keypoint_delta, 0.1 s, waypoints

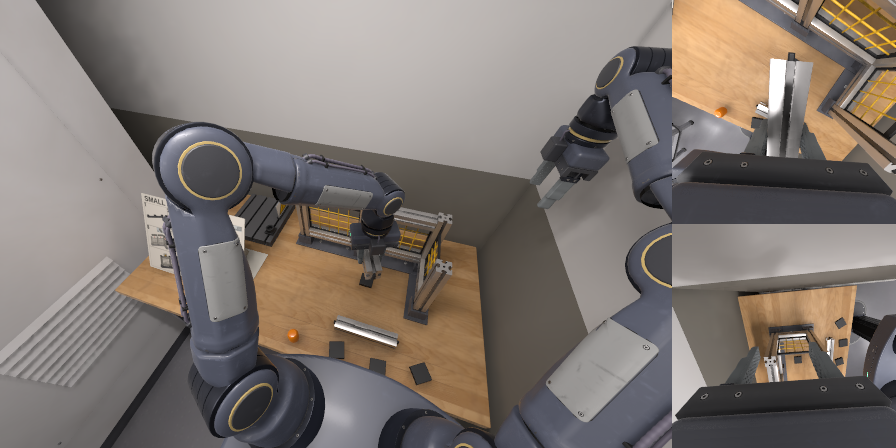R 448 347 401, 0 100 0, -30 0 -95, 70. L 89 542 356, -1 100 0, 100 1 9, 40. Base. Camera 838, 0 75 66, 100 0 0

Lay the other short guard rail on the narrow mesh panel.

L639460529464500493540500511 B499500500
